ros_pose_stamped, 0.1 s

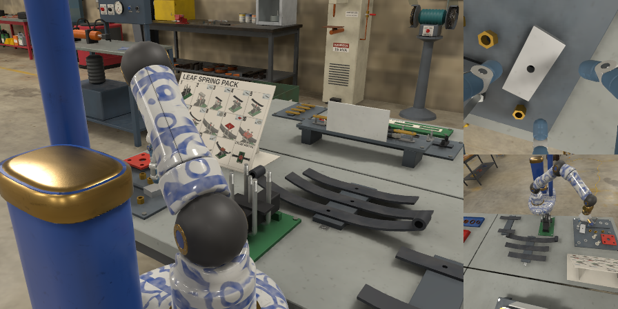R 404 473 939, 2 7 -100, -18 -98 -8, 86, tips 0 -51 146, 44 26 147, -44 25 147. Base. Camera -364 -373 1441, 73 57 -38, 61 -79 -2
pose: {position: {x: 0.4036, y: 0.4728, z: 0.9386}, orientation: {x: -0.995, y: 0.089, z: -0.008, w: 0.037}}
gripper: {position: 0.0858}
thumb: {thumb_x: 0.0000, thumb_y: -0.0512, thumb_z: 0.1462}
index: {index_x: 0.0439, index_y: 0.0255, index_z: 0.1465}
middle: {middle_x: -0.0442, middle_y: 0.0250, middle_z: 0.1467}
base: {forward: 0.0000, left: 0.0000, turn_left: 0.000}

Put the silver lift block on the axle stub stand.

pose: {position: {x: 0.4014, y: 0.4709, z: 0.9263}, orientation: {x: -0.995, y: 0.089, z: -0.008, w: 0.037}}
thumb: {thumb_x: 0.0000, thumb_y: -0.0508, thumb_z: 0.1459}
index: {index_x: 0.0447, index_y: 0.0253, index_z: 0.1469}
middle: {middle_x: -0.0447, middle_y: 0.0252, middle_z: 0.1469}
base: {forward: 0.0001, left: 0.0001, turn_left: 0.000}
